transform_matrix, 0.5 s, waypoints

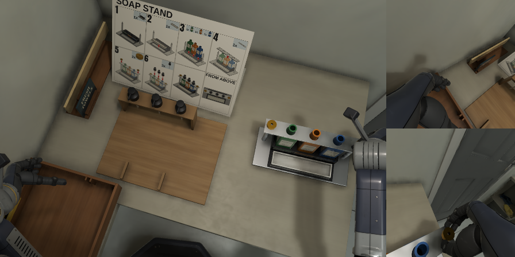R 523 -511 148, 16 9 -98, 52 -86 1, 23, tips 15 27 124, 24 64 125, 6 65 125, -10 42 56, -22 42 51. L 340 302 197, 36 -56 -75, -44 -81 39, 96, tips 15 12 123, 21 -106 124, 4 -106 125, -13 -107 122, -28 -104 102. Base. Camera 173 -94 1072, 35 5 -94, 11 -99 -1
right matrix: 0.841 0.518 0.157 0.523 0.511 -0.855 0.087 -0.511 0.179 0.007 -0.984 0.148; gripper: 0.023; thumb: 0.015 0.027 0.124; index: 0.024 0.064 0.125; middle: 0.006 0.065 0.125; ring: -0.010 0.042 0.056; little: -0.022 0.042 0.051
left matrix: 0.821 -0.441 0.362 0.340 -0.189 -0.809 -0.557 0.302 0.539 0.389 -0.748 0.197; gripper: 0.096; thumb: 0.015 0.012 0.123; index: 0.021 -0.106 0.124; middle: 0.004 -0.106 0.125; ring: -0.013 -0.107 0.122; little: -0.028 -0.104 0.102
base: 0.000 0.000 0.000

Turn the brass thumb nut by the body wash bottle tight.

right matrix: 0.855 0.519 -0.001 0.524 0.519 -0.855 0.002 -0.512 0.000 -0.002 -1.000 0.147; gripper: 0.029; thumb: 0.015 0.024 0.124; index: 0.024 0.068 0.125; middle: 0.006 0.069 0.125; ring: -0.010 0.040 0.062; little: -0.021 0.040 0.057
left matrix: 0.821 -0.441 0.362 0.340 -0.189 -0.808 -0.558 0.302 0.539 0.390 -0.747 0.197
